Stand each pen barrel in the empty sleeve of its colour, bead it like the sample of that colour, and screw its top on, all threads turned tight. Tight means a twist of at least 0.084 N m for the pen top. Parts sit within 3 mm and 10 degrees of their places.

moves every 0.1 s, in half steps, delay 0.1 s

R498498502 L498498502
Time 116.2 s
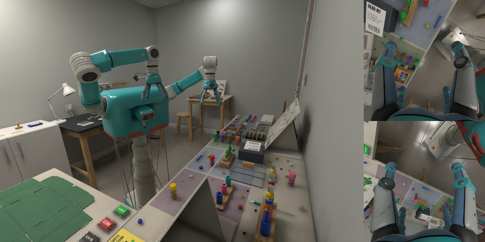C518 R462536466500600500573500568126t500427623i572500623m500572623r428500623e401496429 L537550492500600501426501432126t500573623i573500623m500427623r427500623e542508563

R498492502e510514490 L498490502e505508497
R498476502e528530478 L498476502e513514493
R498462502e534528478 L498462500e514508489
R498456502e534518485 L498456500e512500487
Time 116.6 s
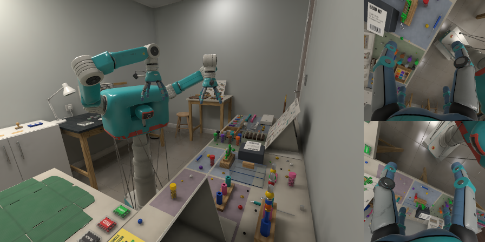C518 R462534466500600500573500568126t500427623i572500623m500572623r428500623e404499427 L537548492500600501426501432126t500573623i573500623m500427623r427500623e543509562

R498458500e529510490 L498458502e510496488
R498470500e525512493 L500470502e508502490
R500486500e522522495 Le506514491
Re512518499
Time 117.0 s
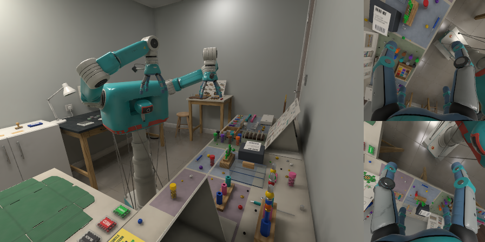C518 R462526466500600500573500568126t500427623i572500623m500572623r428500623e410502425 L537539492500600501427500432126t500573623i573500623m500427623r427500623e545509560

hold
hold
L497494503
R498498502
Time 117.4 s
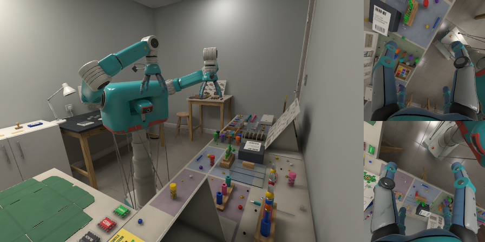C518 R462526466500600500573500568126t500427623i572500623m500572623r428500623e412505425 L537540492500600501427501432126t500573623i573500623m500427623r427500623e546511559

B501500496
B504500489
B507500480
B509499472
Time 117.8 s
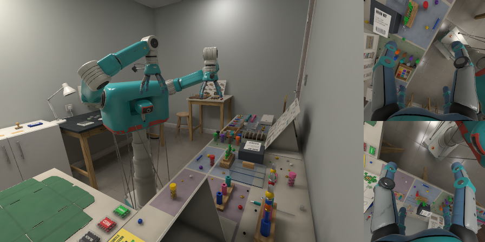C518 R462526464500600499575501567126t500427623i572500623m500572623r428500623e411505424 L537539489500600501425501434126t500573623i573500623m500427623r427500623e547511557

L498498498 B511498466
R498498500 B514497462
B517495457
R500498498 L500498498 B519494453
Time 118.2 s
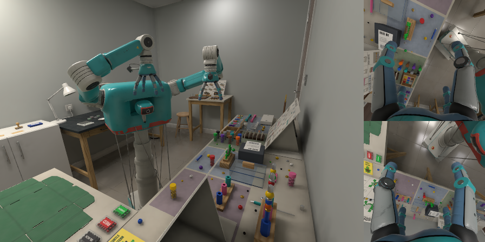C518 R456526456500600499582501557126t500427623i572500623m500572623r428500623e403505422 L534539471500600501418501443126t500573623i573500623m500427623r427500623e552511539

B521492454
B522490455
B524487453
R498498500 B527485450
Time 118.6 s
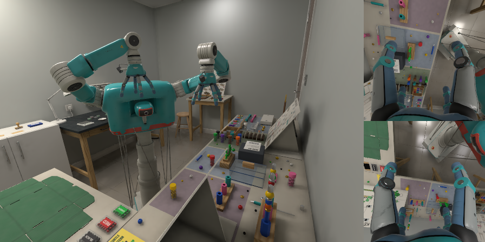C518 R446526443500600499592500539126t500427623i572500623m500572623r428500623e387505421 L525539442500600501408501461126t500573623i573500623m500427623r427500623e556511506

L498498498 B529483446
B530481442
B531479442
B531476443
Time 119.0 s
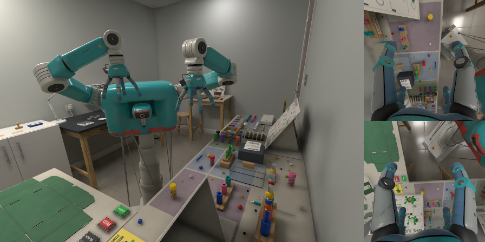C518 R431526429500600500599500516126t500427623i572500623m500572623r428500623e369505421 L508539409501600501401501484126t500573623i573500623m500427623r427500623e553511465

B531474442
R498498498 B530472441
B529469443
B529467446
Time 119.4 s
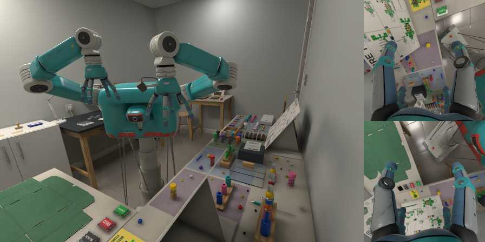C518 R413526417500600500600500492126t500427623i572500623m500572623r428500623e352505425 L483540380501600501400501508126t500573623i573500623m500427623r427500623e541511423

B528464449
L498498500 B526462452
B523460455
B522457460
